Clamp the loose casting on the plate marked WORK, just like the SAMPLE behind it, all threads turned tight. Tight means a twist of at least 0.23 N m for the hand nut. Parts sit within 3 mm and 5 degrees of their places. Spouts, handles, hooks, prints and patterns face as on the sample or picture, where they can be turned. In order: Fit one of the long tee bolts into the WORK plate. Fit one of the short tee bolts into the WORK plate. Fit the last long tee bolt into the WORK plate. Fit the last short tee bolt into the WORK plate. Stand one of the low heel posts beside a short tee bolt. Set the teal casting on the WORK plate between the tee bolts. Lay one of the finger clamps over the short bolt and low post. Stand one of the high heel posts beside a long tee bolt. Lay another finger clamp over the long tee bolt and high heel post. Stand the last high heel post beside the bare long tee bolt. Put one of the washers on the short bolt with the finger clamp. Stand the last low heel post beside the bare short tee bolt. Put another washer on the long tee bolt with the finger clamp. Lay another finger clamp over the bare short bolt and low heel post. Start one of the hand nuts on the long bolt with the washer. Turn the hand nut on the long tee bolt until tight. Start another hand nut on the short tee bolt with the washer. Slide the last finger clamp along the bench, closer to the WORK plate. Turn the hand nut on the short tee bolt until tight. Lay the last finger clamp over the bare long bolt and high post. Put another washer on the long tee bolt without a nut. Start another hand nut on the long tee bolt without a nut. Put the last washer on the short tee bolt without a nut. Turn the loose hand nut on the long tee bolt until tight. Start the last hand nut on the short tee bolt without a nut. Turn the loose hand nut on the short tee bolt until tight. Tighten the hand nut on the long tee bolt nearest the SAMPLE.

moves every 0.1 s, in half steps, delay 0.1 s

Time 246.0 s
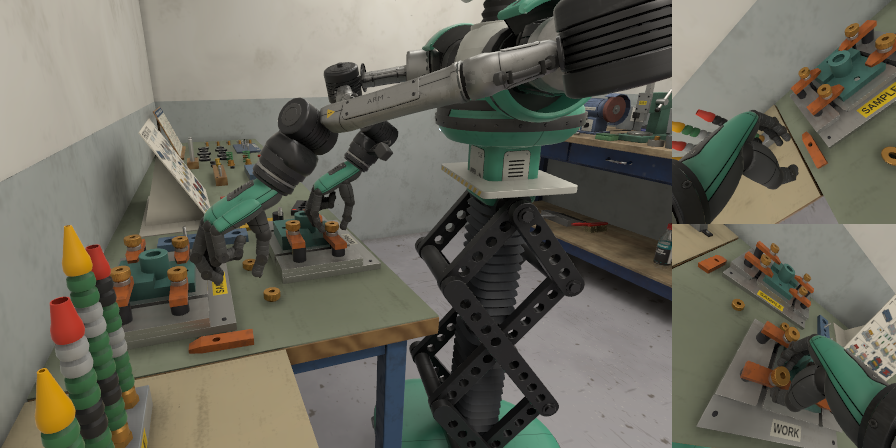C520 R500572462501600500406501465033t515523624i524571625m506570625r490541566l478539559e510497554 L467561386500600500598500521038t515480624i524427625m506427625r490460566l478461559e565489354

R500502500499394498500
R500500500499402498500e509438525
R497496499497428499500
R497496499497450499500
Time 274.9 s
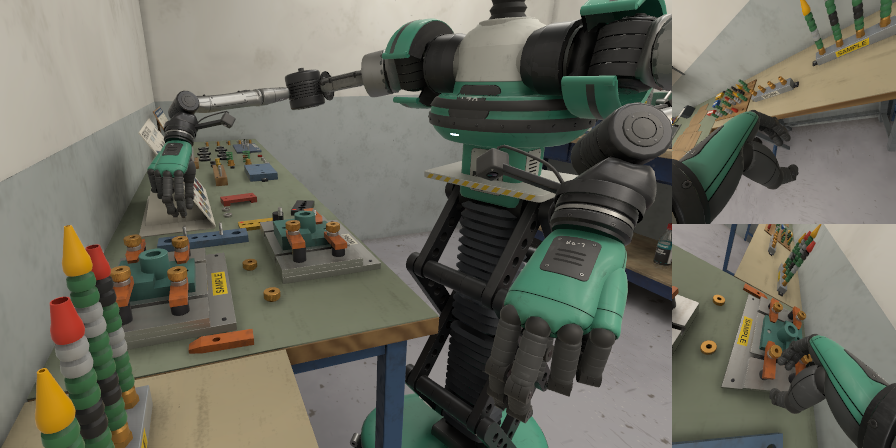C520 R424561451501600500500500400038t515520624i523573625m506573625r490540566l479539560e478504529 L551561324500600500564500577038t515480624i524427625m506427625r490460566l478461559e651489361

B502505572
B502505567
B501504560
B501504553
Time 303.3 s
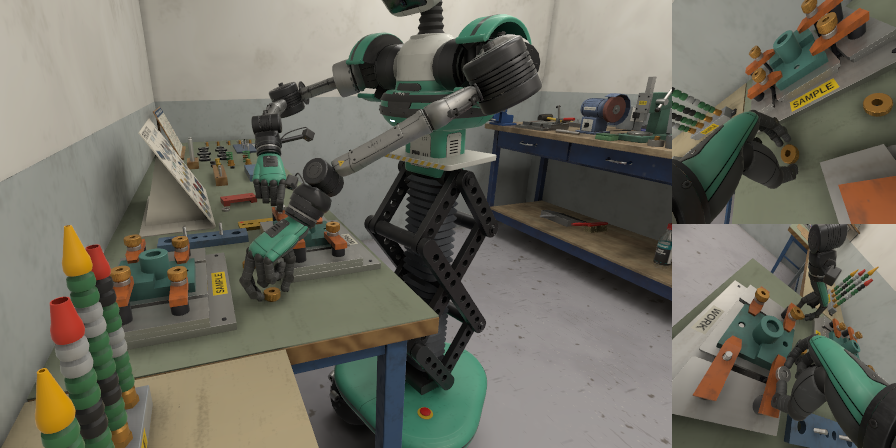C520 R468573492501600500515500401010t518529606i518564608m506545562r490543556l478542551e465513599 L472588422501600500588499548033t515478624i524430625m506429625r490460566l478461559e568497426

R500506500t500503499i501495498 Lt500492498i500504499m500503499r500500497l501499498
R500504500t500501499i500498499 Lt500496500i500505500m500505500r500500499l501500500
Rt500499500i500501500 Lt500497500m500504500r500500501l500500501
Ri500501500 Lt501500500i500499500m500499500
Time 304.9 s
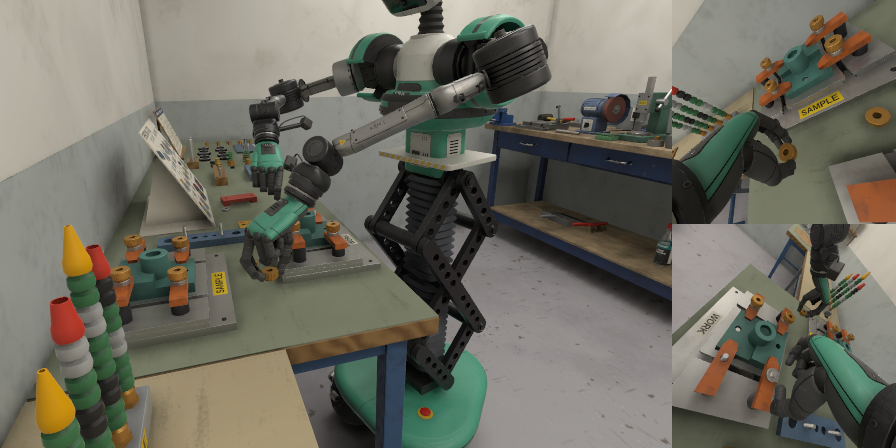C520 R465563496501600500517500401021t517522607i517572608m506543574r490540564l479539559e465508605 L472573422500600500586500551023t515472624i524434625m506434625r490459558l479460552e571489424

R439486580499484498500 L496428560500464500500
R439498582499484498500e514486551 L497452580502464499500r499499499l500499499
R438500581500484500500 L495474591502464499500
R438500581502484499500 L495492596499462498500e431494530
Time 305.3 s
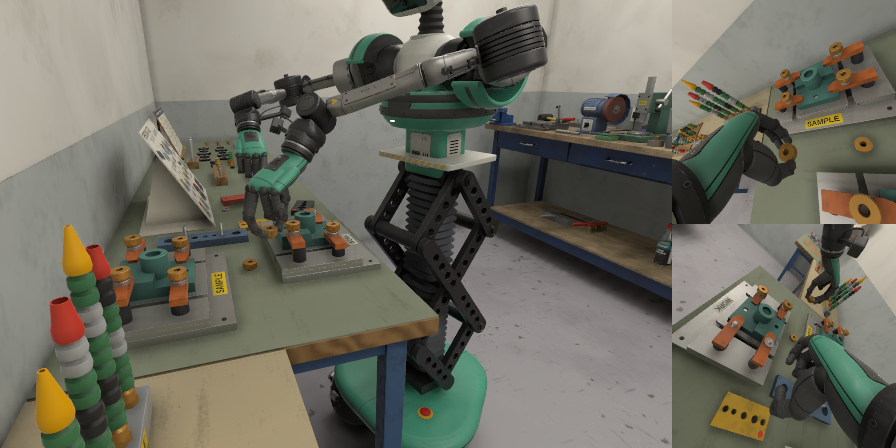C520 R452561514501600499527499404021t517522607i517573608m506543574r490540566l478539560e468505616 L472560436500600501570499572023t515472624i524434625m506434625r490459557l478459551e565485427

R439500580502482499500 L495498599499462498500t501489498r500498499e424498537
R438500581500482500500e510492522 L495500599500462500500e426502543
R438500581500484500500 L495498599502462499500e425504551
R439498580501484502500 L496496598502464499500e425504558
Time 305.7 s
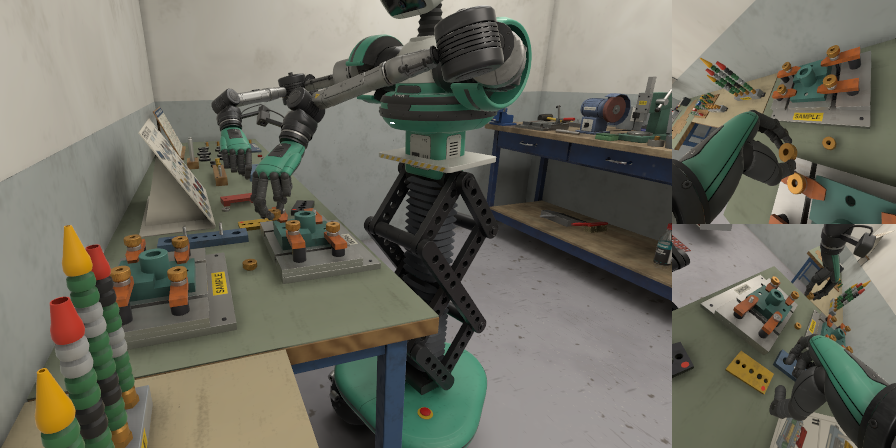C520 R438561531501600499540499408021t517522607i517573608m506543574r490540566l478539560e470504622 L470559457500600500546500589023t515471624i524434625m506434625r490457556l478459551e549485436

R441504581503482501500 L499502598500464500500
R439508580500482500500 L497500599500462500500
R441516578500484500500 L496500598502462499500
R450538566501484502500 L496500586502468499500
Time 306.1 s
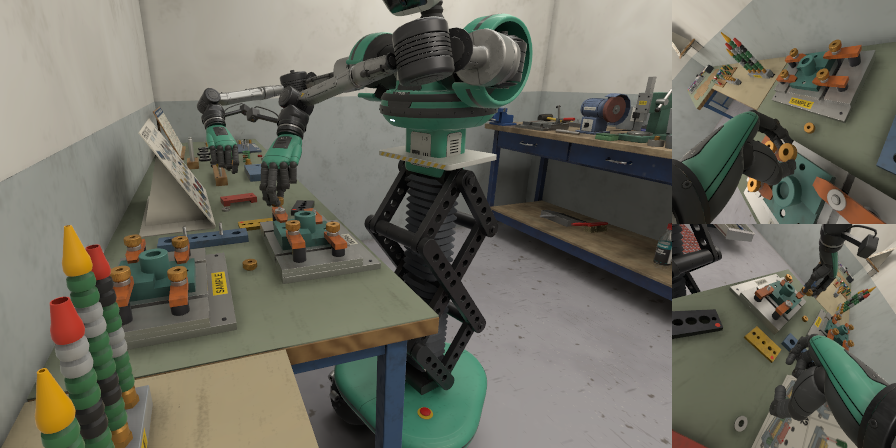C520 R425562549501600499551498414021t517522607i517573608m506543574r490540566l478539560e471504622 L470559478500600500520500598022t515471624i524434625m506434625r490457556l478459551e535489450

R464566547503484501500 L497498566500476500500
R480574527503484501500 L498498544500484500500
R492562510501488502500 L500500526500492500500e486500523
R500544500501492502500 L500500512
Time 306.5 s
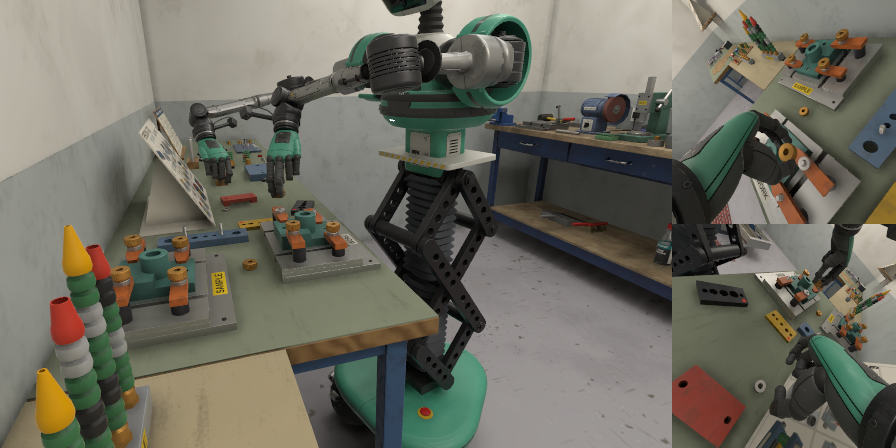C520 R418574558502600500559499420021t517522607i517573608m506543574r490540566l478539560e469508616 L469559491500600500504500600022t515471624i524434625m506434625r490457556l478459551e529492458

R502526499 L502498506
R502514499 L500498504502500499500
R502508499
L500500500500500500500
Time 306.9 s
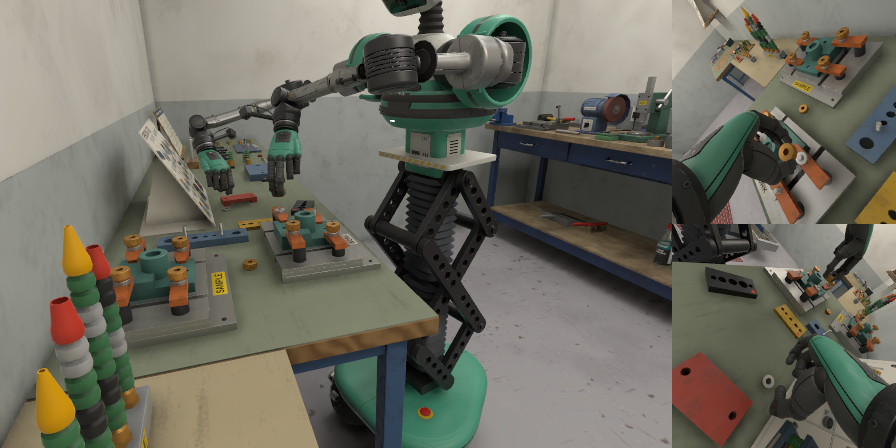C520 R418581558501600500562499422021t517522607i517573608m506543574r490540566l478539560e469511614 L469559493501600501503499600022t515471624i524434625m506434625r490457556l478459551e528492460

hold
hold
R498520501
R498542501
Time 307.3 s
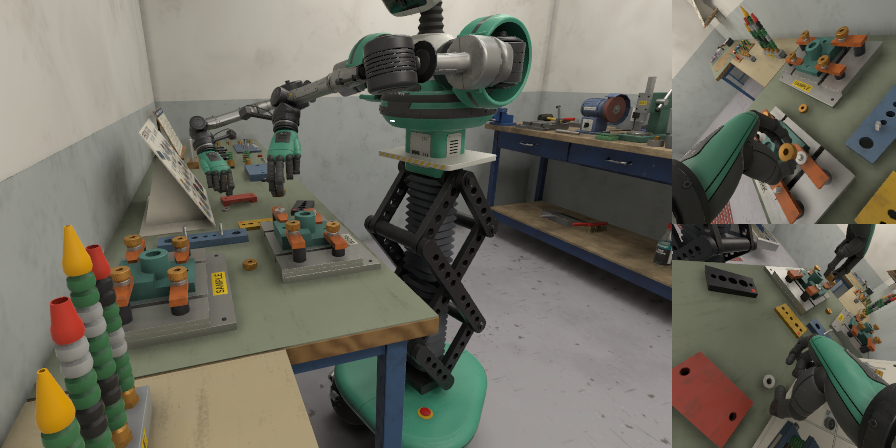C520 R418583558501600500562500422021t517522607i517573608m506543574r490540566l478539560e469512613 L469559493500600500503500600022t515471624i524434625m506434625r490457556l478459551e528492460

R500548500e499514484
R500542500e499512484 L500500500
R500532500e501510487 L501508502
R502524499 L501518502
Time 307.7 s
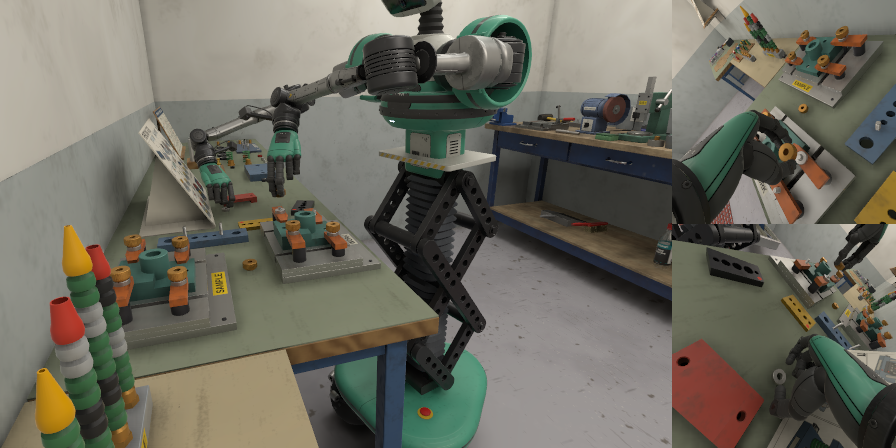C520 R418591558501600500562499422021t517522607i517573608m506543574r490540566l478539560e468514610 L469559493500600500503500600022t515471624i524434625m506434625r490457556l478459551e528492459

R501518502 L501526502
R500510500 L501524502
R500506500 L501518502
Rt500503499i500497500 L500514500
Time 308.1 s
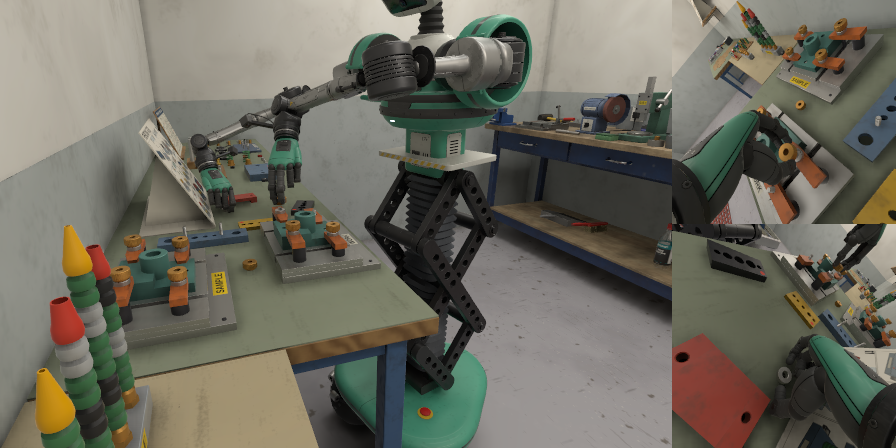C520 R418594558501600500562499422021t517522607i517573607m506543574r490540566l478539560e468516608 L469565493500600500503500600022t515471624i524434625m506434625r490457556l478459551e528494460

Rt500505500i500495501 L499510498
L499508498
Ri501496501
Ri501495500 Lt502489497
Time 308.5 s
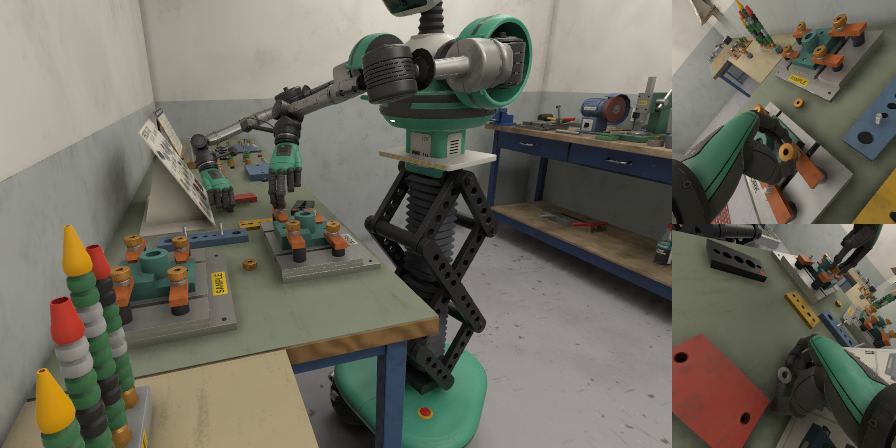C520 R418594558501600500562499422015t517526606i517568607m506543574r490540566l478539560e468516608 L469567493500600500503500600022t515471624i524434625m506434625r490457556l478459551e528496461

Rt501502500
Rt501502500i500496500
Rt500499500i499500500
Rt500501499i500498499m500500499l500500499
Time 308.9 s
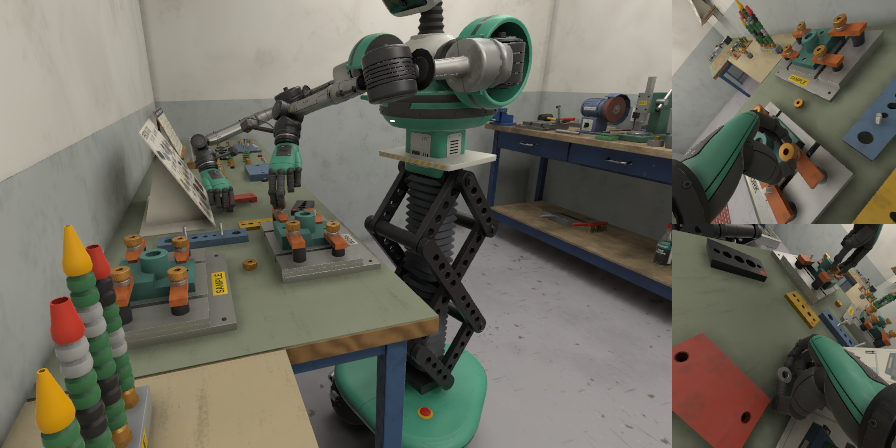C520 R418595558501600500562500422012t517527606i518564607m506543574r490540566l478539560e468516608 L469567493500600500503500600022t516471624i524434625m506434625r490457556l478459551e528496461

Rt501504499i501496499m500500497r500500497l501500497
Rt501505499i501495499
Rm500500497r500500497l501501497
Rt500505498i500494498m500500497r500500497l501500498
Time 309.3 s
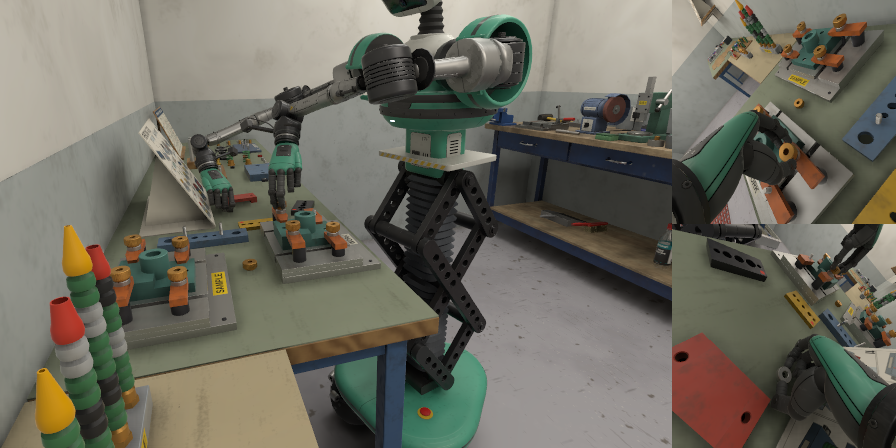C520 R418595558501600500562499422010t517528606i518564607m506543571r490540563l479540557e468516608 L469567493500600500503500600022t516471624i524434625m506434625r490457556l478459551e528496461

Ri501494498m500500497l500500498
R500504500m500500497r500500497l500500498 L500500500499510498500
L499498498499532498500
Ri501493498m500500497r500501497l500501498 L499498498500558500500e519472464
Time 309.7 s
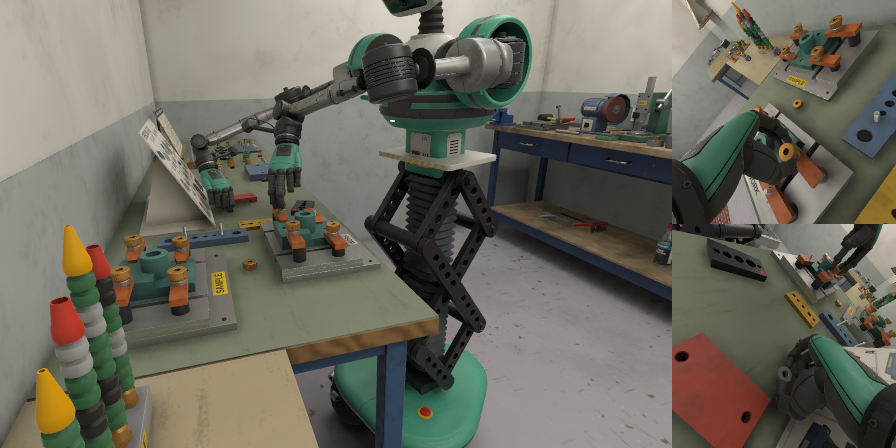C520 R418595558501600500562499422010t518529606i518564607m506543568r490540559l479540554e468516607 L469567493501600500514500599022t516471624i524434625m506434625r490457556l478459551e529495459

L499500498501586502500
Rm500500497l500501498 L501500497500602500500t499489497m500504499e544462436
L502500499500608500500
Rt500504498m500501498r499501499l500501498 L500500500500608500500e561470432
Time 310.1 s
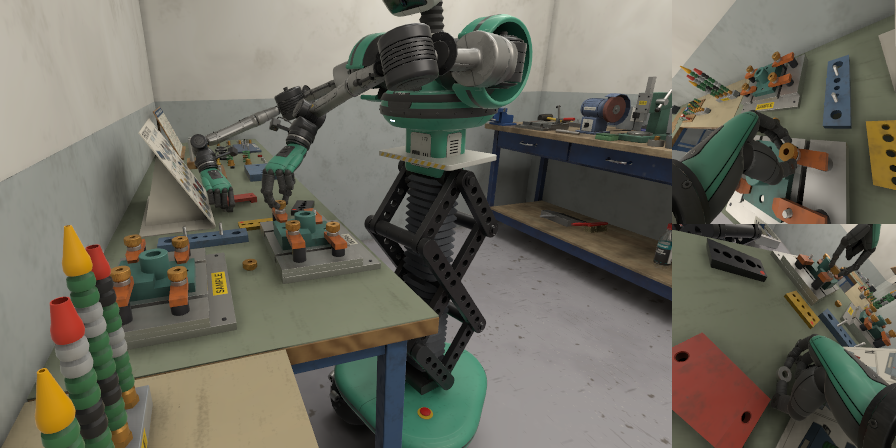C520 R418595558501600500562499422010t517529606i518564607m506544564r490540557l478541552e468516607 L469567492501600500575499566022t516471624i524434625m506434625r490457556l478459551e538488446

L500500500500608500500
L500500500500608500500e557476451
Rm500501499r500502499 L500500500502608499500
Re502498499 L500500500502598499500e521452491
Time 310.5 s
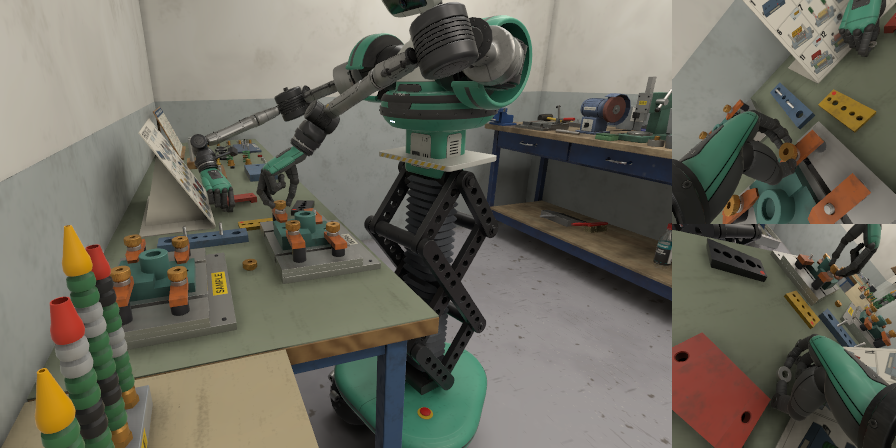C520 R418595558501600500562499422010t518529606i518564607m506545563r490542556l478542551e468516608 L470567493502600499600498491022t516471624i524434625m506434625r490457556l478459551e549482436

L499500498503574501500
L497500499503554501500
L496500500500548500500e502512496
L496500498500548500500e513556480
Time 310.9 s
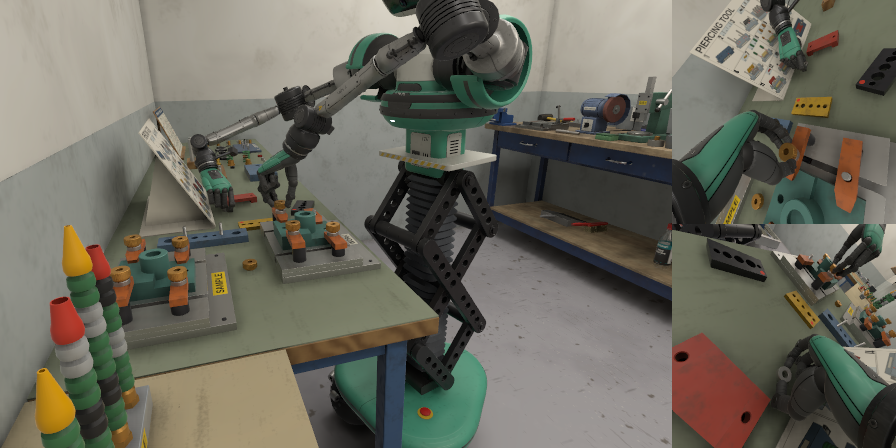C520 R418595558501600500562499422011t518529606i518564607m506545562r490543556l478542551e468516607 L470567492501600500587499451022t516471624i524434625m506434625r490457556l478459551e549476437

L499500498500556500500e518588476
L499500498500566500500e515604486
L499500498500570500500e498598504
L500502500500582500500
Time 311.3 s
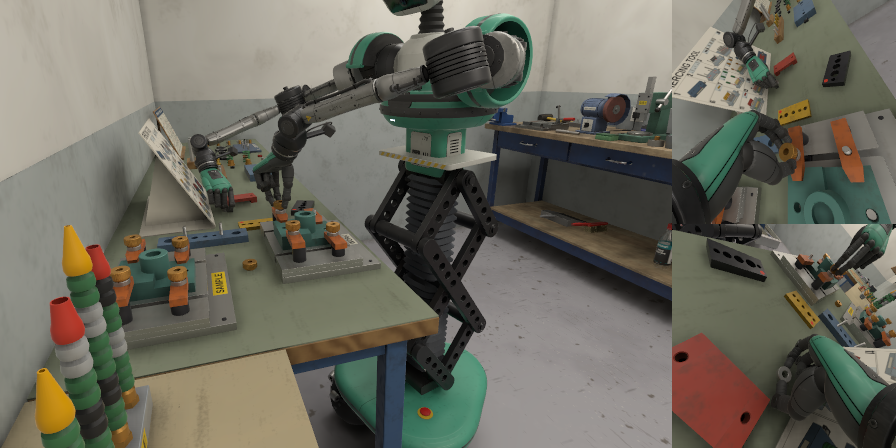C520 R418595558501600500562499422011t518529606i518564607m506545562r490543556l478542551e468516607 L469567492501600500558499419022t516471624i524434625m506434625r490457556l478459551e552492434

L500500500500598500500
L498500501500608500500
L498502501500610500500
L498500501499610498500e418498598
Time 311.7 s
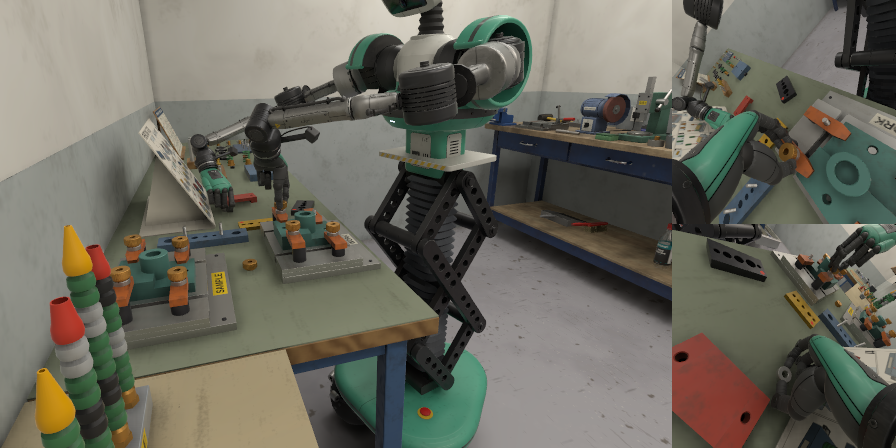C520 R418595558501600500562499422011t518529606i518564607m506545562r490543556l478542551e468516608 L469567492500600501479501402022t516471624i524434625m506434625r490457556l478459551e539505447

L500500500497610499500
L500502500497610499500
L500500500497610499500t499490497
Rt498504498 L497500499497594499500
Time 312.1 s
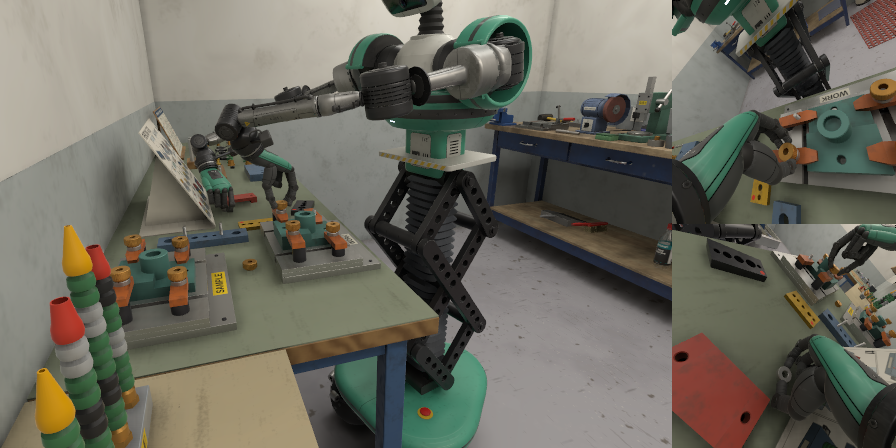C520 R418595558501600500562499422011t518529606i518564607m506545562r490543556l478542551e468516608 L469567493500600502420501440022t516471624i524434625m506434625r490457556l478459551e527504464

L497500499496572500500t499491498
L499500498496546500500t500496499i500502499m500502499e490488535
L498500497496526500500t500501500i500499500m500499500
hold
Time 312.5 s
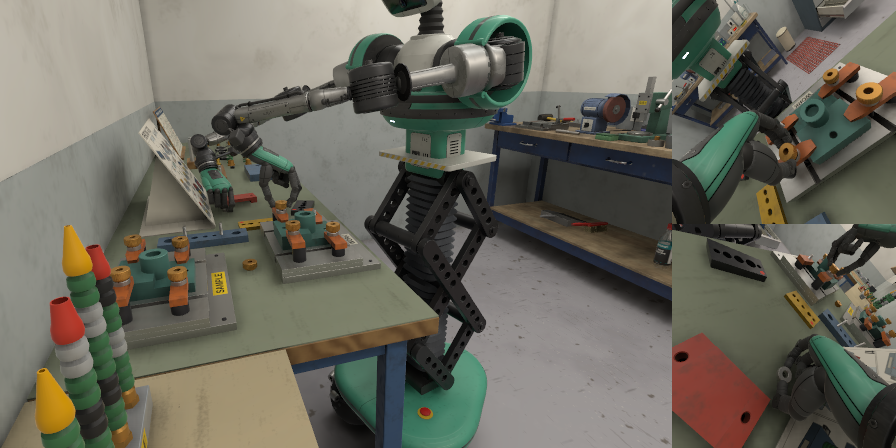C520 R418595558501600500562499422011t516529606i518564607m506545562r490543556l478542551e468516608 L469567493501600501401501484024t516472624i524433625m506433625r490457556l478459551e522502479

Lt500501500i500498500m500498500
Lt500502500i500498500m500498500
Lt500503500i500497500m500497500
Li500498500m500498500
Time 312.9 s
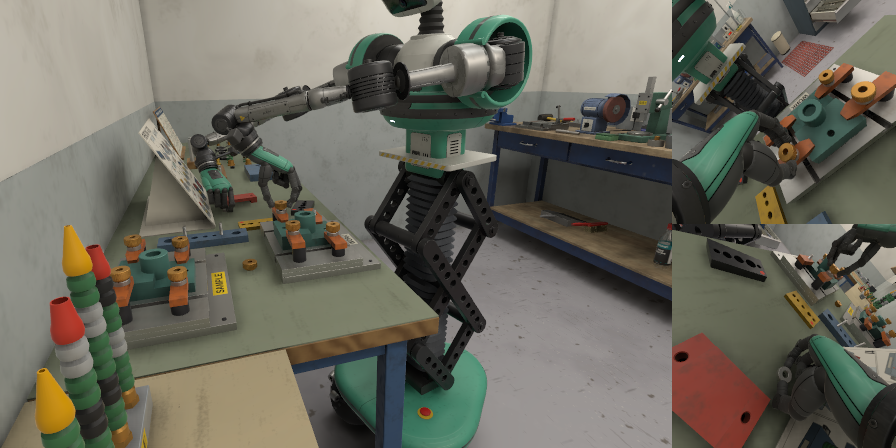C520 R418595558501600500562499422011t516529606i518564607m506545562r490543556l478542551e468516608 L469567492501600500401501485028t516474624i524431625m506431625r490457556l478459551e522502480

Li500499500
L500500500500502500500t500501500r500502504l500501503
L497500499t500501500
Lr500502507l501502506
Lt500501500i499500500r500500504l501501503
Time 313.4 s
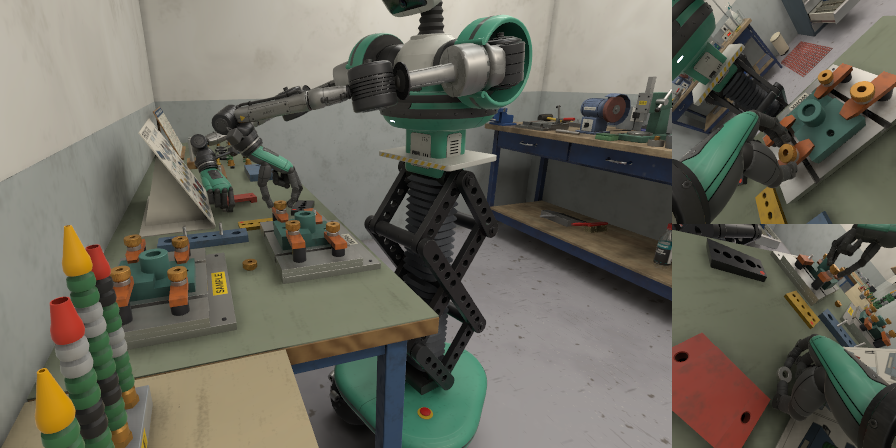C520 R418595558501600500562499422011t516529606i518564607m506545562r490543556l478542551e468516608 L469567492501600500401501486031t515476624i524429625m506429625r490459559l478459553e522502480

Lr500500504
Ll500500502
L500500500500492500500r500500502l500500503
L500500500500474500500r500500502l500500502
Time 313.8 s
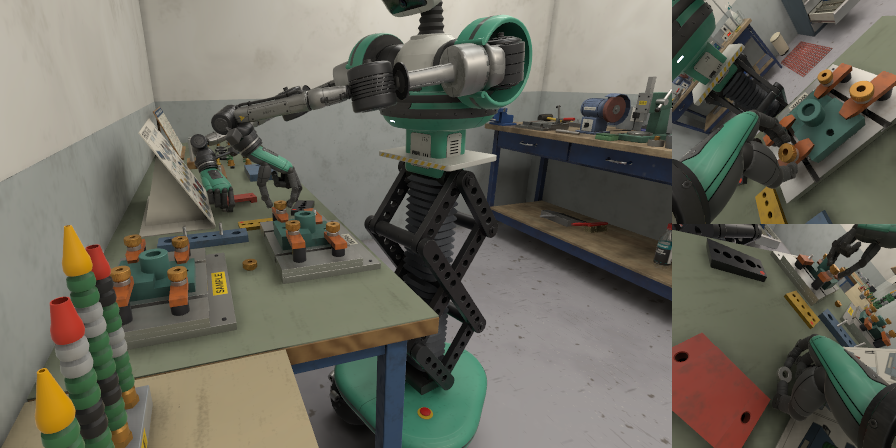C520 R418595558501600500562499422011t516529606i518564607m506545562r490543556l478542551e468516608 L469567492501600500401501485032t515477624i523429625m506429625r490459564l478461557e522502480

L502500499500450500500l500500502
L500500500501424502500r500501501l501500501
L500500500501404502500e532506403
L500500500500396500500
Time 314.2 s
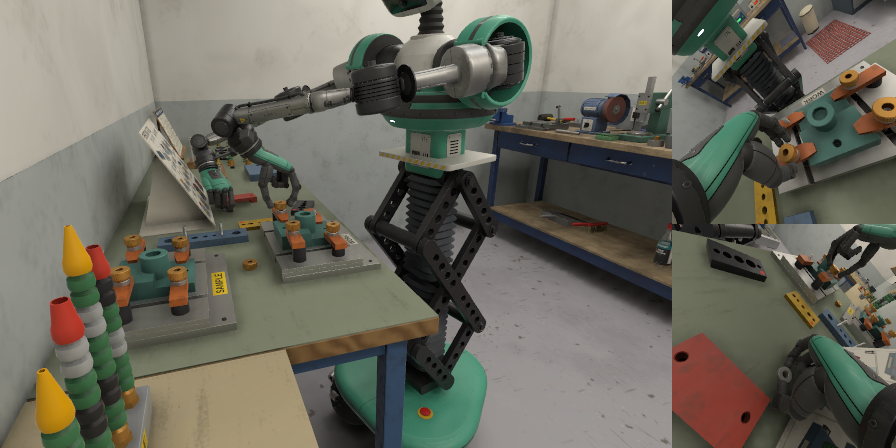C520 R418595558501600500562499422011t516529606i518564607m506545562r490543556l478542551e468516608 L469567493500600500417500444032t515477624i523429625m506429625r490459566l479461559e526503466

L500500500500396500500
L500500500501396502500e570506398
L500500500502396503500
L500500500502396503500e576490418
